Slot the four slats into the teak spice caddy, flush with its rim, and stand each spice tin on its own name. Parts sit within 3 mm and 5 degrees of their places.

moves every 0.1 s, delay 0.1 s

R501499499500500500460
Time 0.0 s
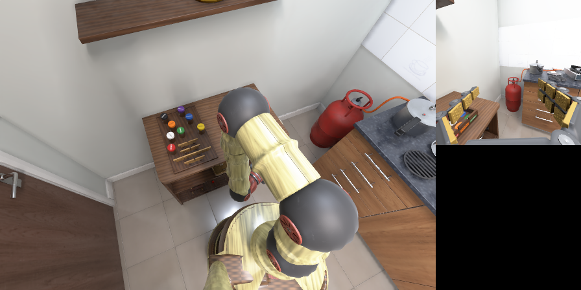C562 R572687343574507567568496427132e513580310

R500498499499502499460
R499496498498506498460
R497495498497511497500
R495494498495515497500
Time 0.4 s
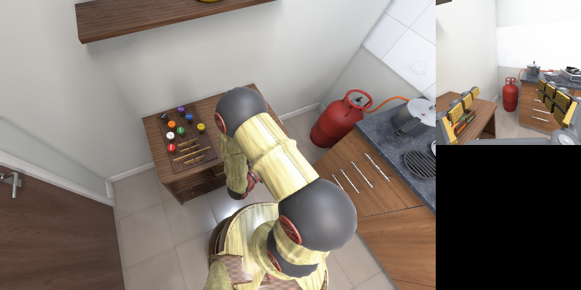C562 R570686343581506559559491420125e511578310

R493494497493517497460
R492494495492518498460
R490496494492518500460
R488497494492518502460
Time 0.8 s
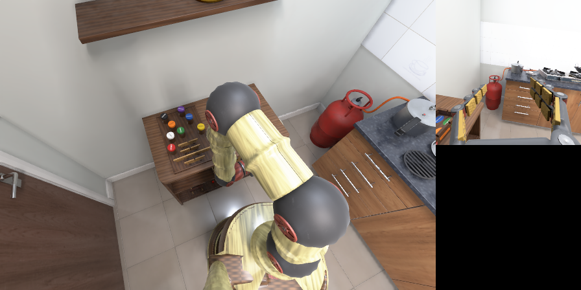C562 R567685341592509539540481410095e507574309

R486497494491517504460
R485498494491517506460
R483499494491516507460
R481500494491516508460
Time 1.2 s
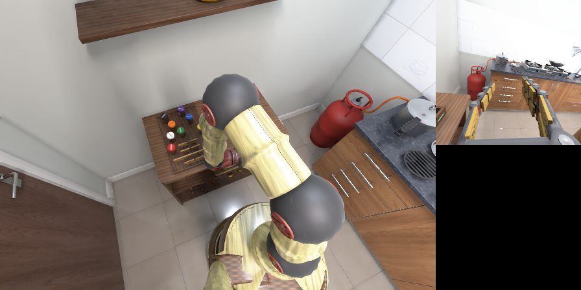C562 R560684339597520514519471406058e506569309

R479500495491515510462
R478500496491514511500
R476500496492513513500
R474501497492512514500
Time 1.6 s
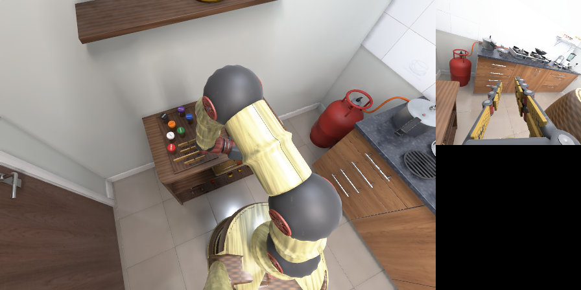C562 R549685337592537489505460408020e508564309

R472502498493511515500
R471502499493510516500
R470501500494510517500
R469500502495509518500
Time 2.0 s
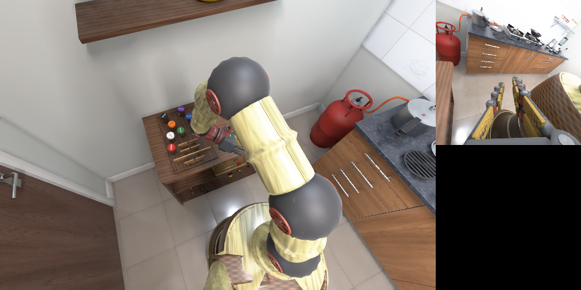C562 R537686338581553474503453412020e510560308

R468500503496507518500
R467500504496506519500
R466499505497506520500
R465497506498505520500
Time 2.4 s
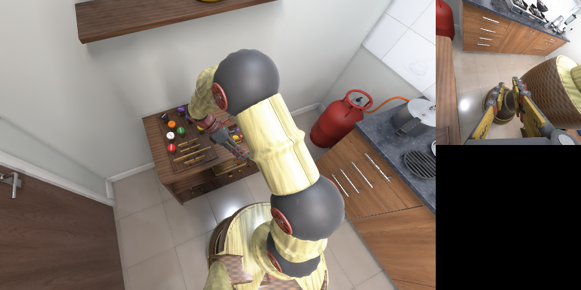C562 R521687340559572464509450414020e513556307

R465496508500504520500
R464496509501503520500
R464495510501503520500
R463493512502502521500
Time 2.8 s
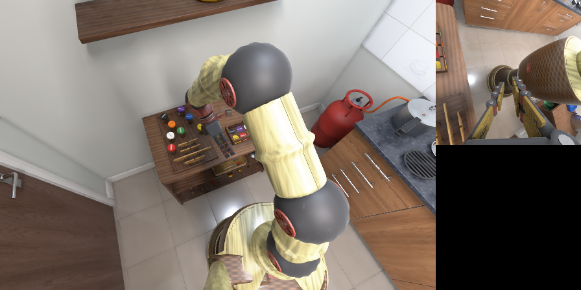C562 R505686344535586463519454413020e516552304

R464491513503502521500
R464490513504501520500
R464489514505501520500
R464487515506500520500
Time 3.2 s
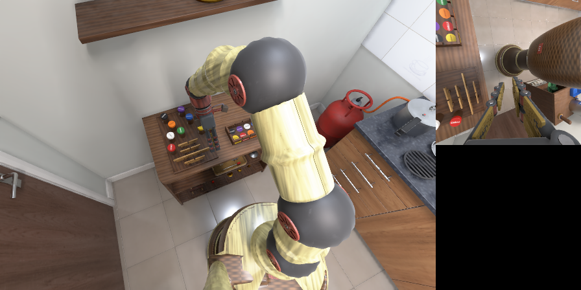C562 R489682351509594468529467410020e519548301

R464485516507500519500
R465484517508500519500
R466482518509500519500
R467481518509500519500
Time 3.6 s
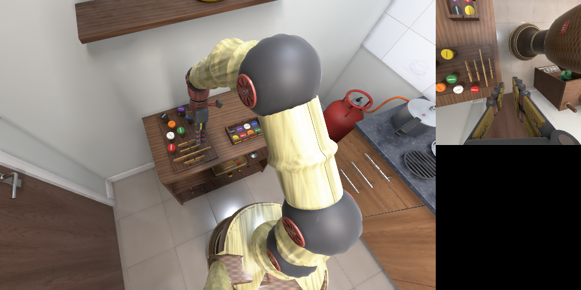C562 R474676358484597479536486408020e522545298

R472482516508500516500
R479485512507500512500
R488491507505500508500
R496495502
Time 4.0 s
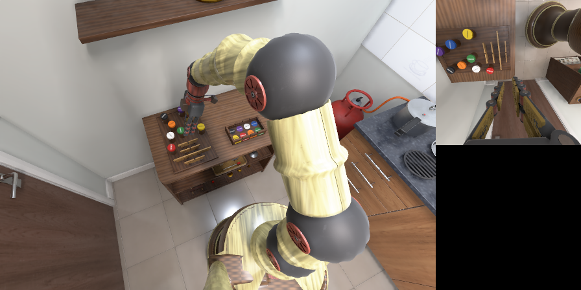C562 R466671363470595487538499407020e524544295

hold
hold
hold
hold
R501498498
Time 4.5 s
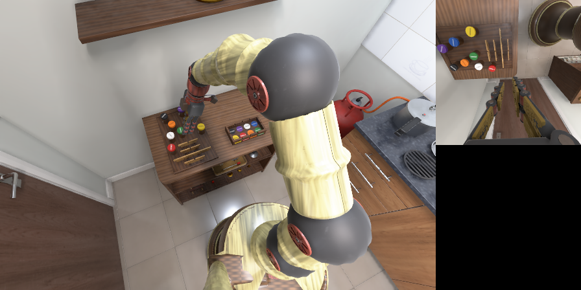C562 R466671363470594487538500407020e524544295

R502497497
hold
hold
hold
hold
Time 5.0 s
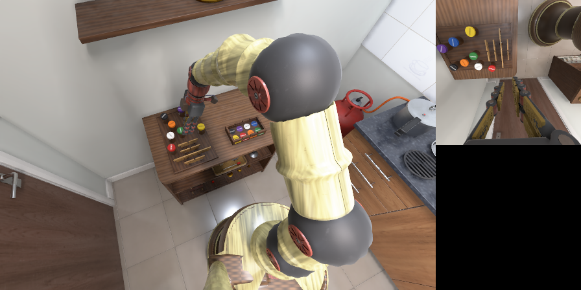C562 R466671363470594487538500407020e524543294

R501500499
R501504499e498508504
R501509499e498514503
R501513498e499519503
R501516499e499521503
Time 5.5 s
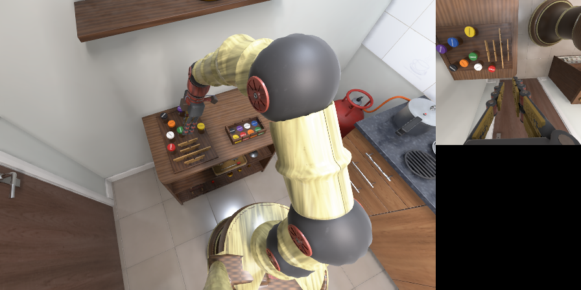C562 R466671363470594487538500407020e524544294

R501520499e498524504
R501525499e497526505
R501527499e497527506
R501525499e498526505
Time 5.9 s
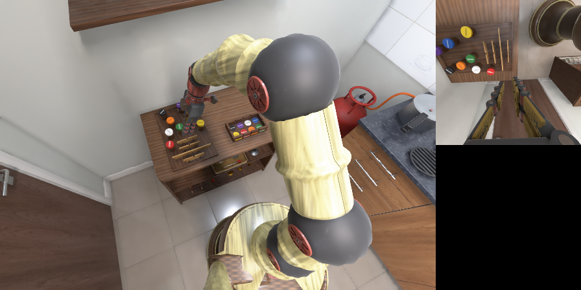C562 R466672363470594487538500407020e524544295

R502521499e499525503
R502519498e499524502
R501519498e498524503
R501520499e498524504
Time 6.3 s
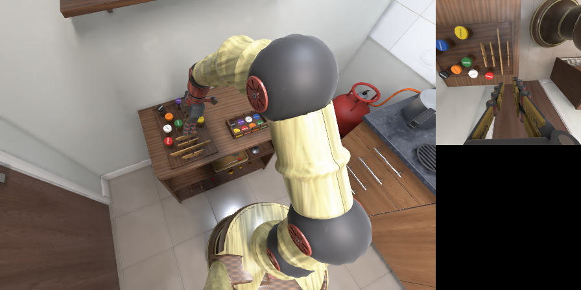C562 R466672363470594487538500407020e524545295

R501520500e498524504
R501521499e498524504
R501519499e498523503
R501518498e499523503
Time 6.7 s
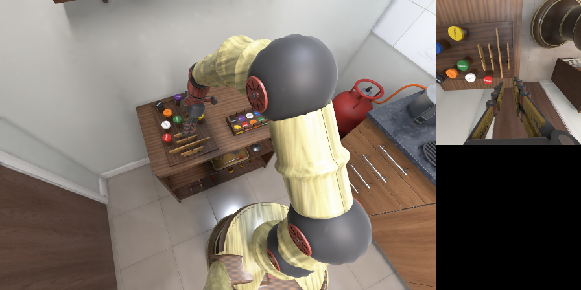C562 R466673363470594487538500407020e524544295

R501519499e498523503
R501520499e498523504
R501519499e498523504
R501519499e499523503
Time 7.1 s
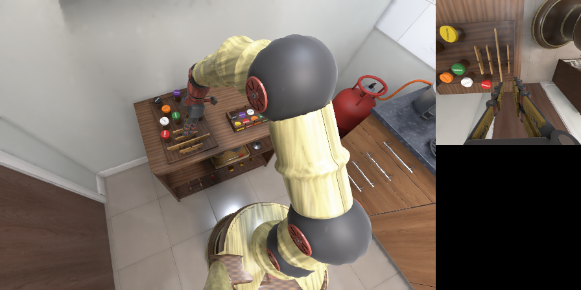C562 R466673363470594487538500407020e523545295

R501520499e498524503
R501520499e498524504
R501518499e499522503
R501517499e499522503
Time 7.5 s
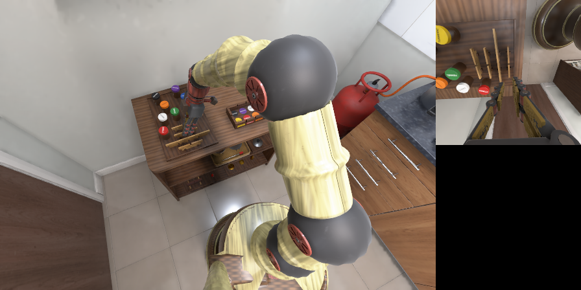C562 R466673363470594487538500407020e523544295

R501518499e499522503
R501519499e498523504
R501519499e498522504
R501517499e499521503
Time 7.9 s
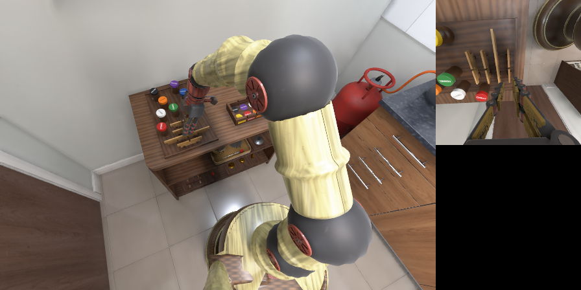C562 R466672363470594487538500407020e523545295

R501517499e499521503
R501517499e499521503
R501515499e499520502
R501510499e500518501
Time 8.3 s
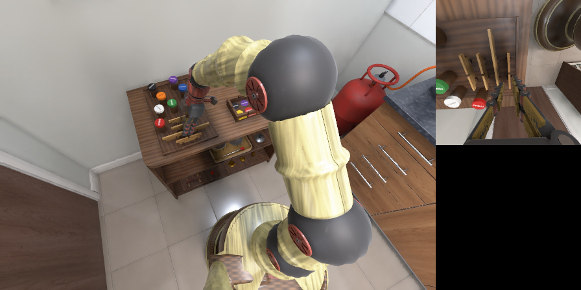C562 R466672363470594487538500407020e523544295

R501505499e500512501
hold
hold
hold
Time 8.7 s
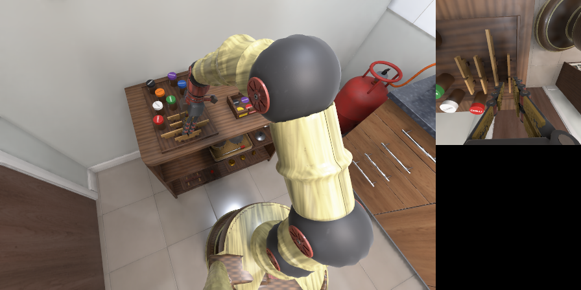C562 R466671363470594487538500407020e524544295

hold
hold
R503507498
R504515497
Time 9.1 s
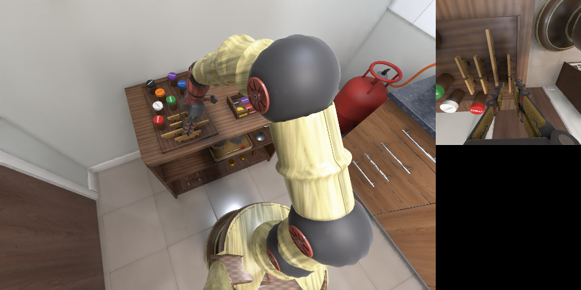C562 R466672363470594487538500407020e524544295

R504519497
R502518499
R501516499
R501512499
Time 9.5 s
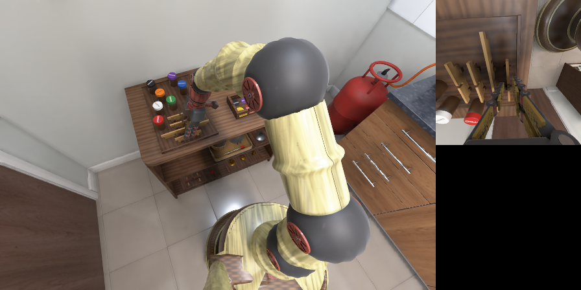C562 R467680362470594487538499407020e522547298

R501505499
hold
R501498499
hold
R501499499500500501480
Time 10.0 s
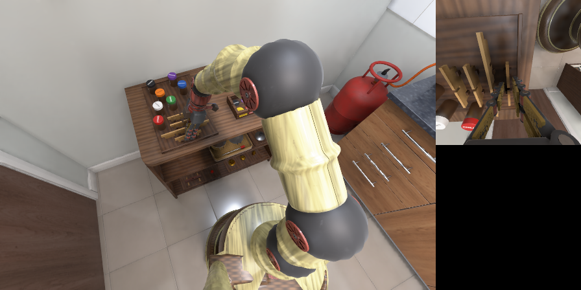C562 R467682362470594487538500407020e522548299

hold
hold
hold
hold
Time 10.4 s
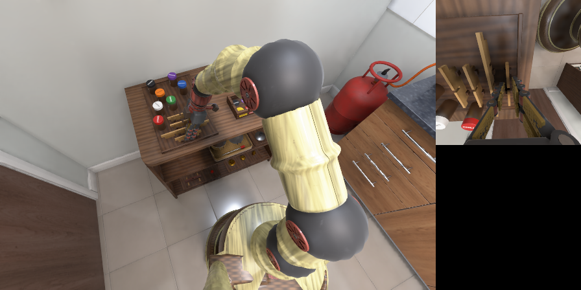C562 R467682362469594487538500407012e522548299

hold
hold
hold
hold
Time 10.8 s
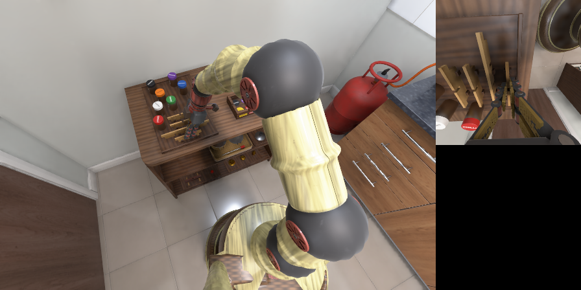C562 R467682362469594487538500407005e522548299

hold
hold
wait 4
R500498500
hold
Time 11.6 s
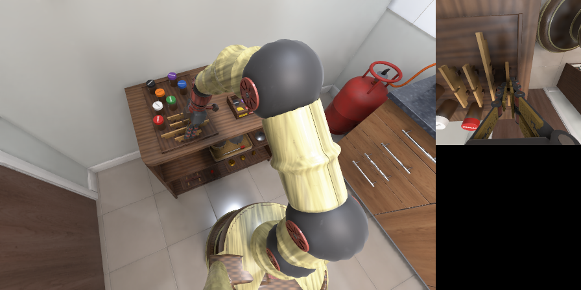C562 R467682362469594487538500407005e522548299

hold
R501488499501500500500
R502478500
R508467504
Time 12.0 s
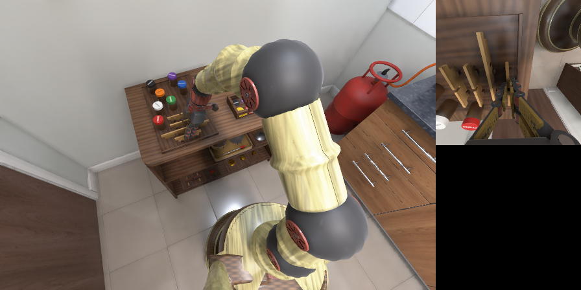C562 R467678362469594488538501407005e523546297

R516464508
R525471515499504500500
R531483519499508500500
R532493520500513500500
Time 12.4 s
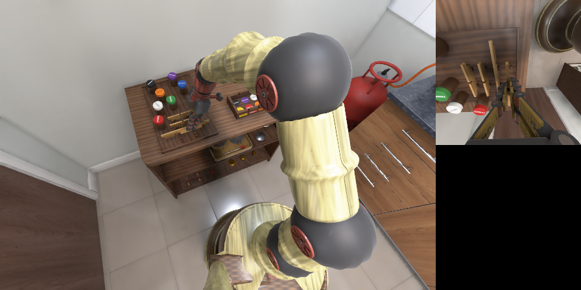C562 R476667368468594489533500405005e529542295

R532496519500517499500
R531496518500519499500
R531496519501519499500
R531496519501519499500
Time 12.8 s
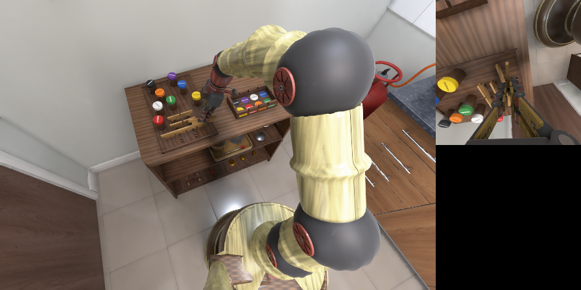C562 R487666375467594496511500401005e534541294

R532497519501519500500
R532497519500518500500
R532497519500518499500
R531497519500519499500
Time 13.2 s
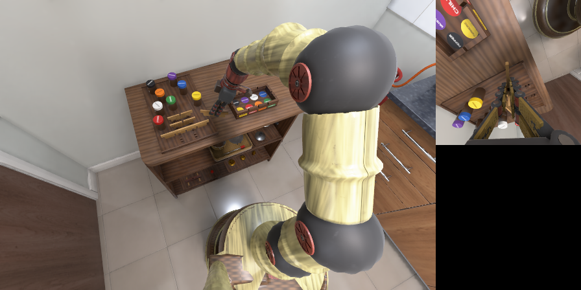C562 R500666384467594505484500401005e538541295

R531497518501519499500
R532497518501519499500
R532496519501519500500
R531496519500519500500
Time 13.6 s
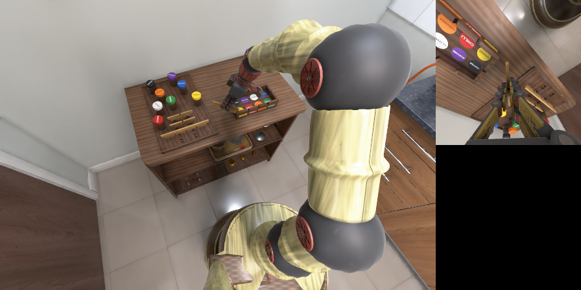C562 R513665392470594514457500410005e542541295

R531497519500518499500
R531497519500518499500
R532497518500519500500
R532497518501519500500
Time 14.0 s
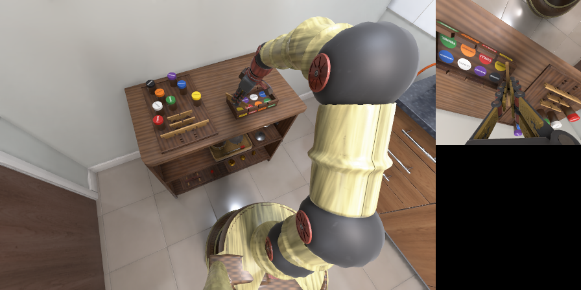C562 R528664401476595522432499427005e546542298

R532496519501519499500
R532496519500519499500
R532497519500518499500
R530498517501517499500
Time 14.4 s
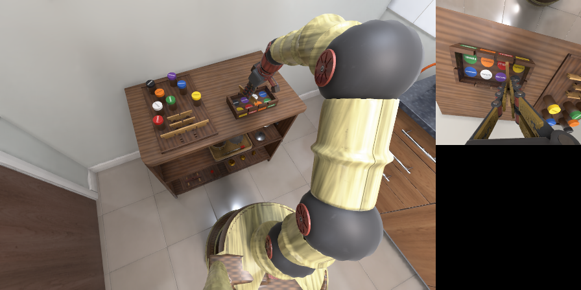C562 R539664408482595527416500445005e549543301

R528496516501516499500
R524497513500512500500
R521500512500506500500
R519504511
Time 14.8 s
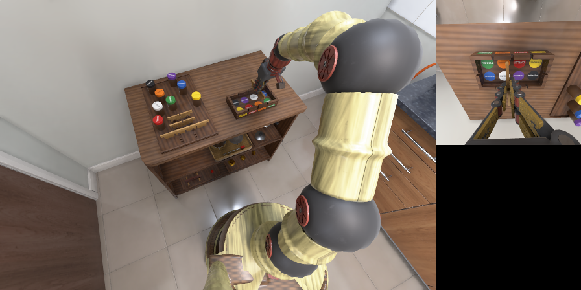C562 R550663415488595530407500463005e551545304

R518508510
R514511507
R508513503501501500500
R502508501
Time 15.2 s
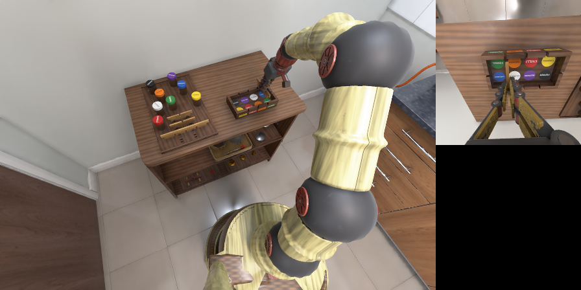C562 R557668419488595530407500463005e554548308

R500502499
hold
hold
hold
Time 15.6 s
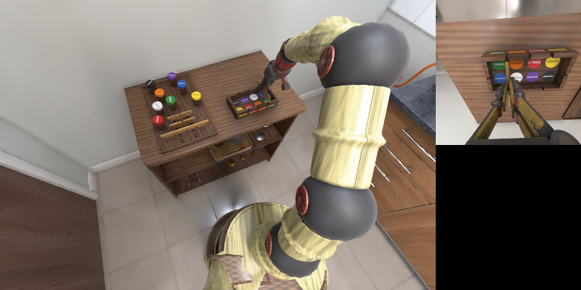C562 R557669419488594531407500464005e554548309

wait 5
R501500499
R501502498501499500500
R501503498
R501503498
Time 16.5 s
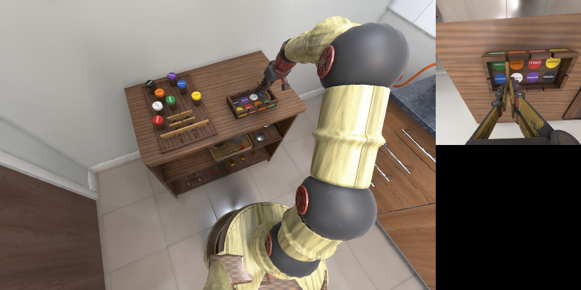C562 R557671419488594531407501463005e554549309

R501504499
R500505499
R500504499
R500503499
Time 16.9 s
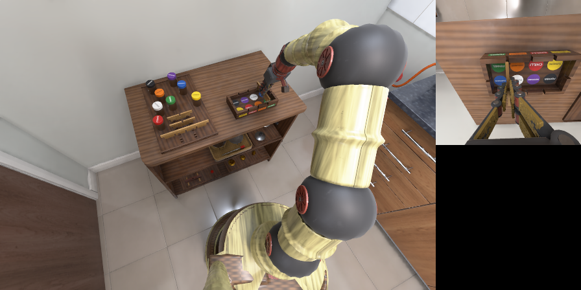C562 R557673419488594531407501463005e554550310

R500504499
R500504499
R500504499
R501504499
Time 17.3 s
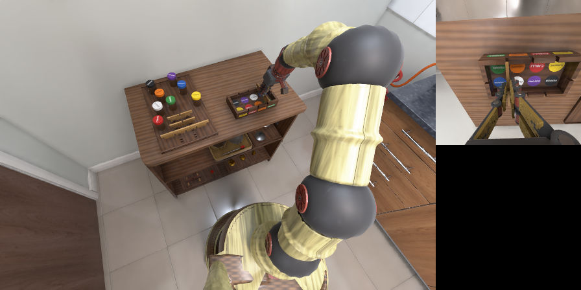C562 R557675419488594531407501463005e554550311

R501504499
R501504499
R500504499
R500504499
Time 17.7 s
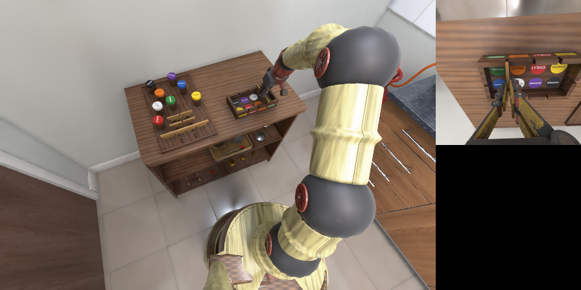C562 R557677419488594531407501463005e554551312

R500504499
R500504499
R500504499
R501503499
